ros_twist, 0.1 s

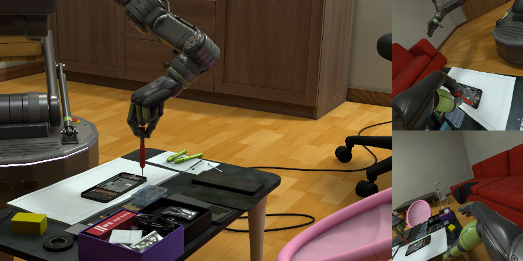R 580 -169 519, 6 86 -50, 97 6 22, 96, tips 15 -12 123, 21 106 124, 4 106 125, -13 107 122, -28 104 102. L 556 306 393, -4 -11 -99, -8 99 -10, 0, tips 13 -41 124, 24 -56 126, 6 -54 125, -11 -43 56, -22 -42 51. Camera 1878 70 796, -93 25 -28, 25 97 2

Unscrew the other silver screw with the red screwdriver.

right_twist: {linear: {x: 0.000, y: 0.000, z: 0.000}, angular: {x: 0.00, y: 0.00, z: 0.00}}
right_gripper: {position: 0.096}
right_thumb: {thumb_x: 0.000, thumb_y: 0.000, thumb_z: 0.000}
right_index: {index_x: 0.000, index_y: 0.000, index_z: 0.000}
right_middle: {middle_x: 0.000, middle_y: 0.000, middle_z: 0.000}
right_ring: {ring_x: 0.000, ring_y: 0.000, ring_z: 0.000}
right_little: {little_x: 0.000, little_y: 0.000, little_z: 0.000}
left_twist: {linear: {x: 0.002, y: 0.000, z: -0.011}, angular: {x: 0.00, y: 0.00, z: 0.00}}
left_gripper: {position: 0.000}
left_thumb: {thumb_x: 0.000, thumb_y: 0.000, thumb_z: 0.000}
left_index: {index_x: 0.000, index_y: 0.000, index_z: 0.000}
left_middle: {middle_x: 0.000, middle_y: 0.000, middle_z: 0.000}
left_ring: {ring_x: 0.000, ring_y: 0.000, ring_z: 0.000}
left_little: {little_x: 0.000, little_y: 0.000, little_z: 0.000}
